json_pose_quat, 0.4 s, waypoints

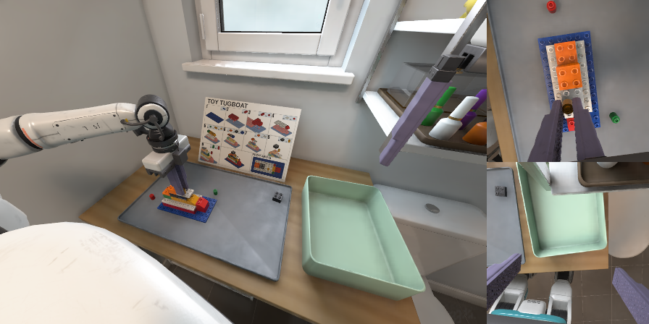R 426 -112 359, 0 0 -100, 0 -100 0, 128. L 335 394 107, 0 0 -100, 97 26 0, 14. Base. Head 31 40. Camera 142 44 512, 65 40 -64, 52 -85 0
{"right": {"position": [0.426, -0.112, 0.359], "rotation": [0.000, -1.000, 0.000, 0.000], "gripper": 0.128}, "left": {"position": [0.335, 0.394, 0.107], "rotation": [0.002, 0.609, 0.793, 0.001], "gripper": 0.014}, "base": [0.000, 0.000, 0.000], "head": [0.549, 0.699]}

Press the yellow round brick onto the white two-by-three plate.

{"left": {"position": [0.335, 0.394, 0.109], "rotation": [0.000, 0.609, 0.793, 0.000], "gripper": 0.006}}
